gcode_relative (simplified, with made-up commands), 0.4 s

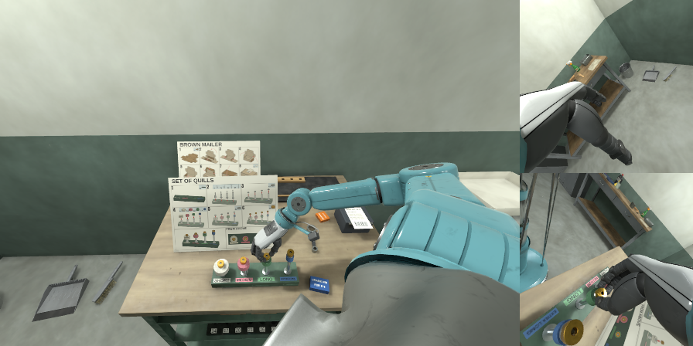R 312 -326 958, -1 -1 -100, 47 88 -1, 13, tips 14 32 123, 24 60 125, 6 60 125. L 329 461 1231, 1 0 -100, -87 -50 -1, 96, tips 15 12 123, 21 -106 124, 4 -106 125. Base. Head -46 36. Camera 86 -63 1541, 56 -58 -59, -72 -70 0

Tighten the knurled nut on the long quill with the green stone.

T1 G91 G1 X-0.6 Y2.3 Z-0.1 A0.2 B-0.1 C-28.3 S0.1
